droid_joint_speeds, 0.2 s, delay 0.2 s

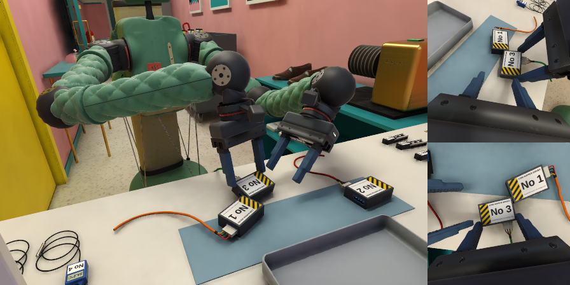R joints 81 26 -70 72 -112 90 -145, 1015 -144 44, 25 3 -97, 12 -99 0, 74. L joints 68 1 -28 51 66 -87 126, 1057 -77 50, 9 -70 -71, -99 -12 -1, 60. Torso joints 430. Camera 1402 -430 343, -80 43 -42, 50 86 -5

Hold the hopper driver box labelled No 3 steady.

[0.00, 0.00, 0.00, 0.00, 0.00, 0.00, 0.00, 0.42, 0.00, 0.00, 0.00, 0.00, 0.00, 0.00, 0.00, 0.46, 0.000]
